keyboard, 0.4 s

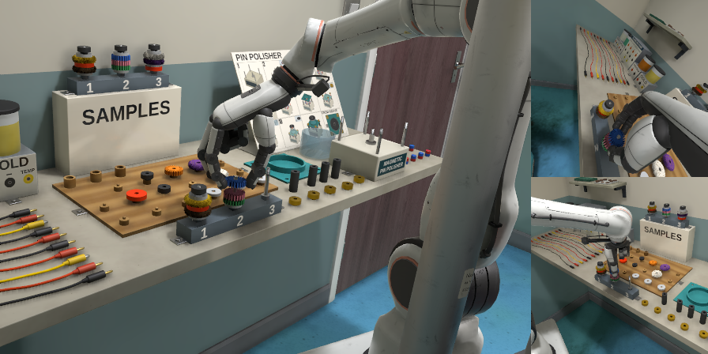R -19 376 949, 0 100 -1, -99 0 -10, 33, tips 22 40 176, 33 93 177, 9 94 177, -15 61 79, -31 59 72. Base. Camera 463, 4 36 93, 100 -10 0

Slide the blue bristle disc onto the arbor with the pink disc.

> f5 s1 x15 thumb -1 -4 2 index 0 1 1 middle 0 1 1
